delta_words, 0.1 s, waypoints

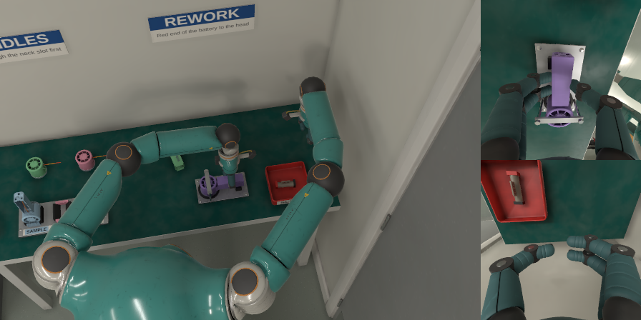R 207 1483 943, 4 100 2, -17 -1 99, 16, tips 0 -17 129, 12 16 131, -12 16 131. L -39 1570 825, 1 100 -6, 17 -7 -98, 22, tips 0 20 145, 12 -19 145, -12 -19 145. Base. Camera 2429, 0 87 49, 100 0 0

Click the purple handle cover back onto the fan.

R left 1 near 1 tipaway 0 close 1t500500500i500500500m500500500 L down 1 away 1 tipaway 0 close 15t500489496i500508498m500508498 B500500500
